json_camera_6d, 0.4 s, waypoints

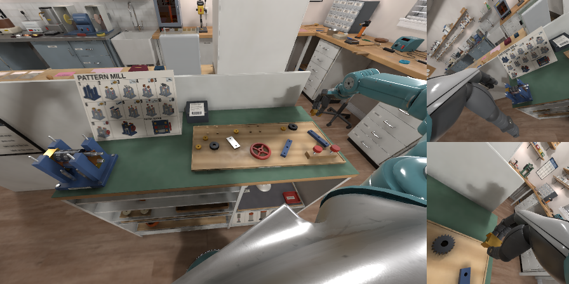R 507 -153 695, 1 67 74, 24 -72 65, 24, tips 15 27 124, 24 65 126, 7 65 126. L -375 -43 118, 0 67 74, 50 64 -58, 96, tips 15 12 123, 21 -106 124, 4 -106 125. Base. Head -30 48. Camera 1381, 0 -67 -74
{"right": {"position": [0.507, -0.153, 0.695], "rotation": [-0.971, -0.172, 0.167, 0.240, -0.721, 0.650], "gripper": 0.024, "thumb": [0.015, 0.027, 0.124], "index": [0.024, 0.065, 0.126], "middle": [0.007, 0.065, 0.126]}, "left": {"position": [-0.375, -0.043, 0.118], "rotation": [0.866, -0.371, 0.335, 0.500, 0.642, -0.581], "gripper": 0.096, "thumb": [0.015, 0.012, 0.123], "index": [0.021, -0.106, 0.124], "middle": [0.004, -0.106, 0.125]}, "base": [0.000, 0.000, 0.000], "head": [-0.523, 0.836]}

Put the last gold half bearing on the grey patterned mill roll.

{"right": {"position": [0.507, -0.157, 0.691], "rotation": [-0.971, -0.172, 0.166, 0.239, -0.721, 0.651], "gripper": 0.009, "thumb": [0.017, 0.047, 0.118], "index": [0.022, 0.055, 0.123], "middle": [0.006, 0.056, 0.122]}, "left": {"position": [-0.375, -0.043, 0.118], "rotation": [0.866, -0.372, 0.335, 0.500, 0.642, -0.581], "gripper": 0.096, "thumb": [0.015, 0.012, 0.123], "index": [0.021, -0.106, 0.124], "middle": [0.004, -0.106, 0.125]}, "base": [0.000, 0.002, 0.000], "head": [-0.523, 0.836]}
